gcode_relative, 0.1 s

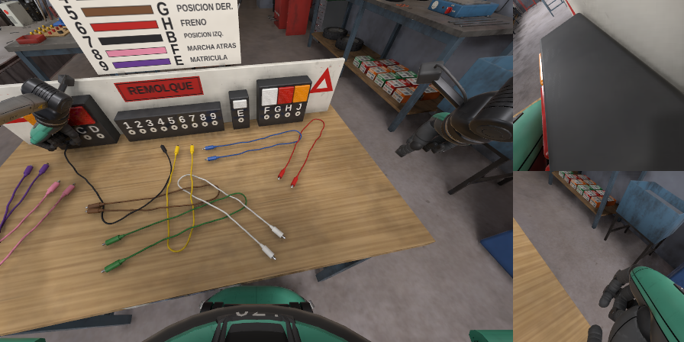R 437 -352 141, 20 17 -97, 64 -77 0, 13, tips 17 27 106, 17 67 107, 6 43 74, -10 40 66, -21 39 60. L 560 603 32, 14 3 -99, 12 -99 -2, 0, tips 14 -36 105, 19 -56 108, 6 -45 62, -10 -44 56, -22 -42 51. Base. Head 0 46. Camera 124 -1 452, 62 0 -79, 0 -100 0

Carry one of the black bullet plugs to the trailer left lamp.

T1 G91 G1 X0.0 Y0.0 Z0.0 A0.0 B0.0 C0.0 S12.5
T2 G91 G1 X-4.3 Y-1.1 Z0.0 A0.0 B0.0 C0.0 S0.0
